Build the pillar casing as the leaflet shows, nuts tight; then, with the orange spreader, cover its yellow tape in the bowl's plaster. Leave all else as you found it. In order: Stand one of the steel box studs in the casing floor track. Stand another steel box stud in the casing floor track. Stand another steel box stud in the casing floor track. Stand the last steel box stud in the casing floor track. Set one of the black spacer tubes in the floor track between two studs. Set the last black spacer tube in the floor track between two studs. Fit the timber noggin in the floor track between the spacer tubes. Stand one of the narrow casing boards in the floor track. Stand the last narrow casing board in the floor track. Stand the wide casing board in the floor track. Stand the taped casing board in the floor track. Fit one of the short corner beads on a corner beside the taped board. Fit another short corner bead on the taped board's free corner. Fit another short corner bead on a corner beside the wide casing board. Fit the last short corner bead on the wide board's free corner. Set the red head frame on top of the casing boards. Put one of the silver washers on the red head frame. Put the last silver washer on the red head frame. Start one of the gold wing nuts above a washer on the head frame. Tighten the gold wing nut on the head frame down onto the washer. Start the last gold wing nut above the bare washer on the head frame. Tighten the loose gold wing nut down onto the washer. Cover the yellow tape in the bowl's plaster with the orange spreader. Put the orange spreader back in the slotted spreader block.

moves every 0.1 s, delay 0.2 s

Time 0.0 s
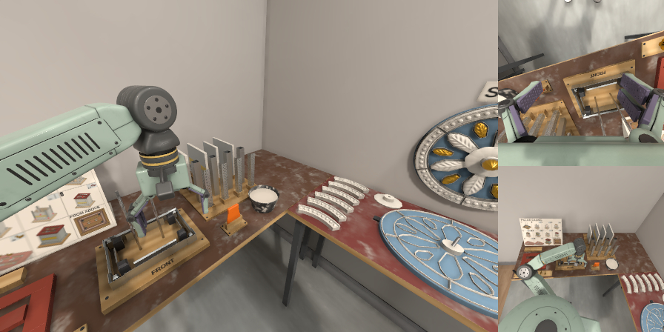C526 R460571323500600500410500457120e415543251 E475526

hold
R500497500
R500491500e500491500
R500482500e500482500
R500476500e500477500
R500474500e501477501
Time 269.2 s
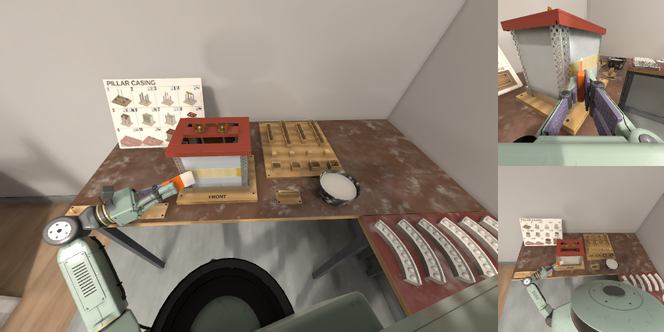C547 R442606326585500553553500415010e439647232 E483547

R557500503e535523505
R554500503e536521508
R546500503e533517509
R536499503e525512508
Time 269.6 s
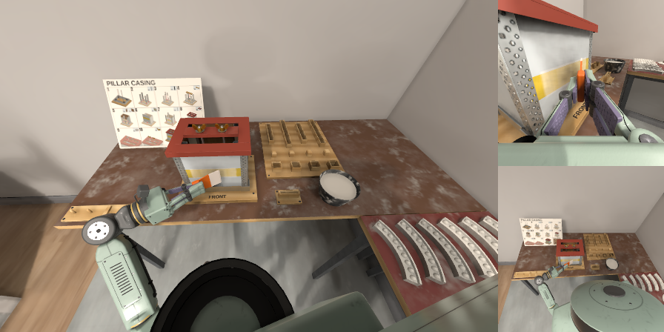C547 R465606327585500553553500415010e452656233 E483547

R521500507e509505506
R506501511e495499503
R495501510e488495501
R488500508e486494499
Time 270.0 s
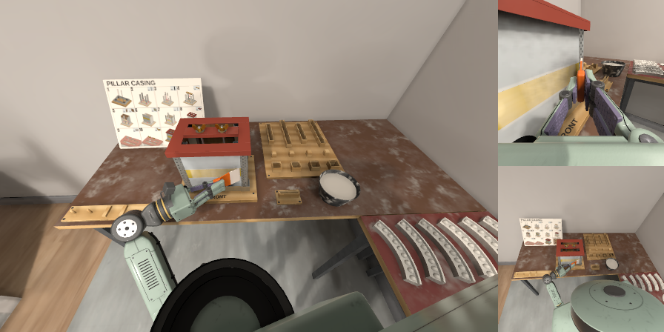C547 R478606330585500553553500415010e463662237 E483547

R478500504e482492497
R469500502e481491495
R465500501e482490495
R464500500e482489495
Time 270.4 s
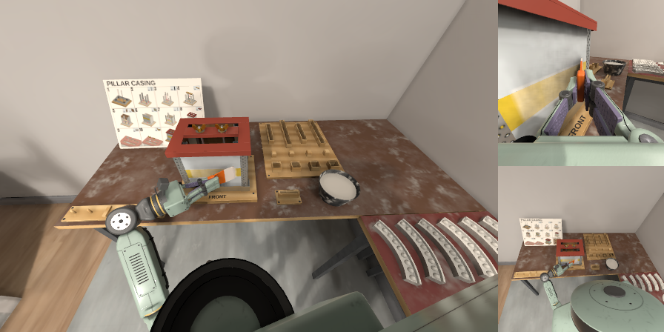C547 R471606332586501551551500414010e455658237 E483547

R464501500e483489496
R464501501e484489497
R464500501e483488497
R464500501e484488498
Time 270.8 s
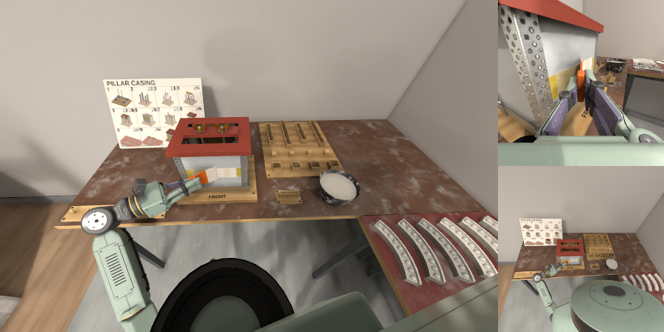C547 R456606332586500551551500414010e446653235 E483547

R464501500e485488498
R467501500e487489499
R475500497e492493497
R486500493e499498495
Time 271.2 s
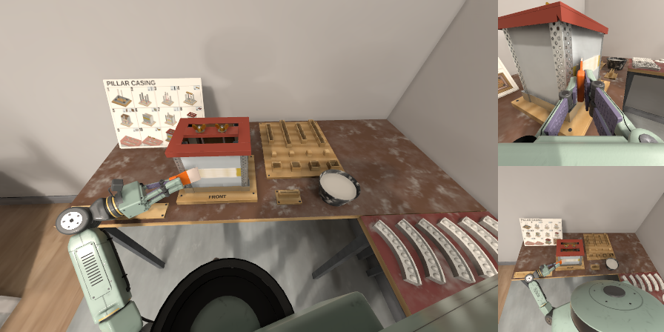C547 R442606331586500551551500414010e438647235 E483547

R494500489e504502493
R498500487e505503493
R500501491e503502495
hold
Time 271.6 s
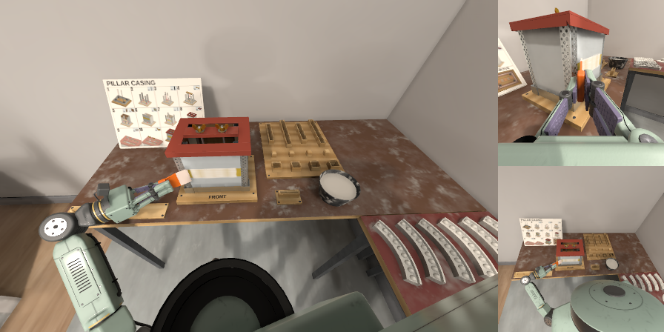C547 R436606328585500553553500415010e436645234 E483547

hold
hold
R505496497498501506500
R512492494495503514500
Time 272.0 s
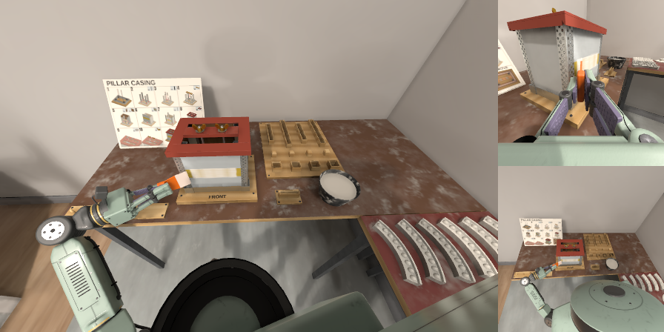C547 R436606326585500553553500415010e437645232 E483547

R521487490491507524500
R528483487488510530500
R533481486486512533500
R536482487486514533500
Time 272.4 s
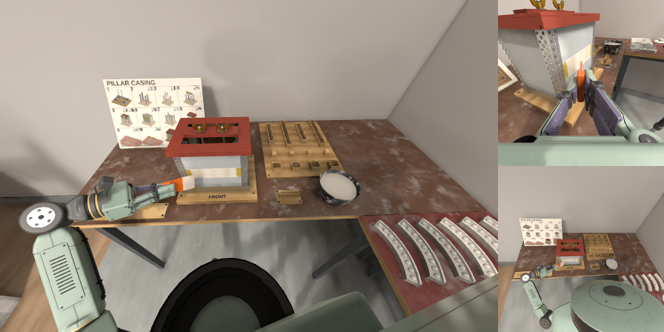C547 R443602323585528545546504411010e430638230 E483547

R541484490488514532500
R547485493490513530500e469426526
R550488498492511526500e476419526
R553491501494509524500e484421534
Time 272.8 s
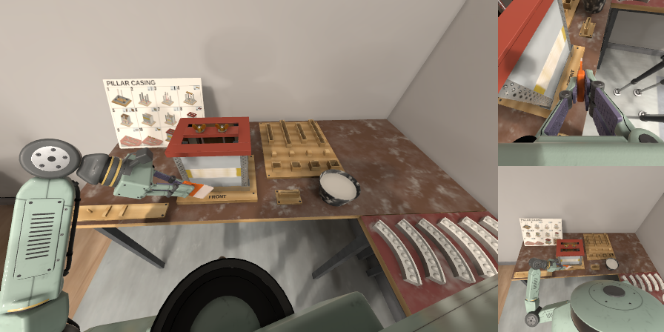C547 R459594318566572520525504403010e413611235 E483547

R553494503496508521500e495429545
R553494505497508520500e504434557
R553495507497506518500
R553497508498505516500
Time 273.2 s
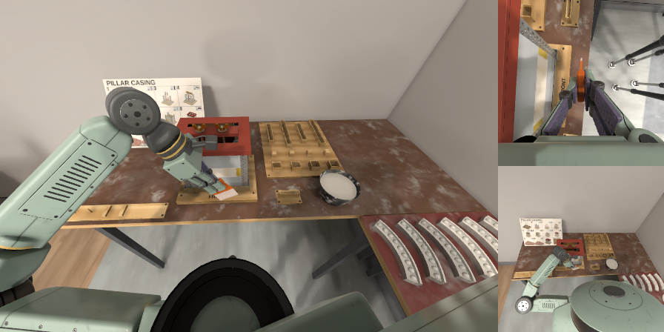C547 R482590318537593506510502401010e406577250 E483547

R554499509498503514500e532452567
R553501510499502512500e539460564
R552503512500501510500e544466558
R552505515500500508500e549485563
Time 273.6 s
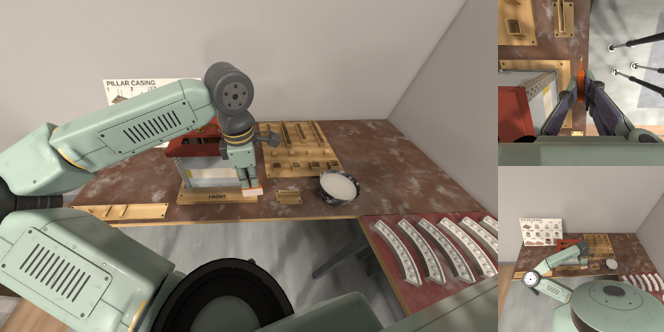C547 R505590321513599500503500400010e416551279 E483547

R550509519500499505500e547502560
R546514523500500503500e545504549
R538516523
R530517520
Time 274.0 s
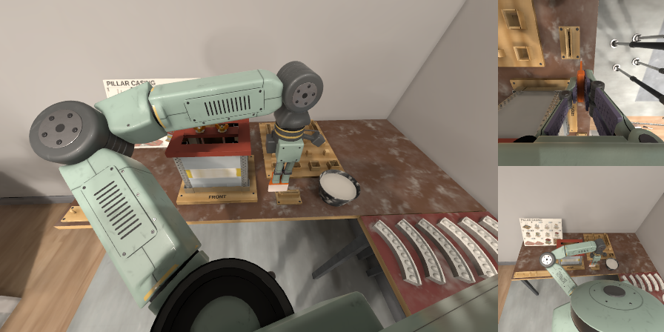C547 R526593328500600500503500400010e436543305 E483547

R519520514
R509521508
R503516504
R501510501
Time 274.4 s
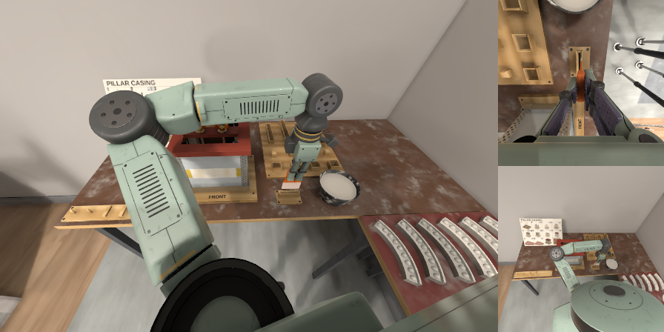C547 R537601335500600500503500400010e449544316 E483547

R500505500
hold
hold
hold
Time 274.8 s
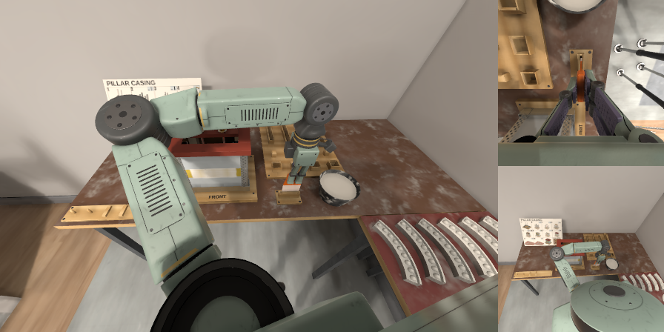C547 R538605336500600500503500400010e449547317 E483547

hold
R500501500
R500504500
R500505500500499501500
R500506501
R500505501500500500500
R500505500
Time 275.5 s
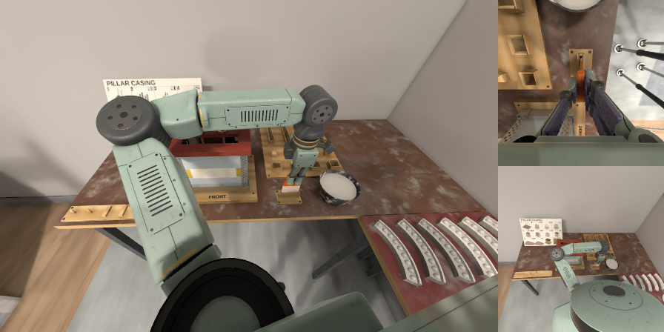C547 R538606335500600500503500400010e449547317 E483547

R500506500
R500506500
R500506500
R500505500
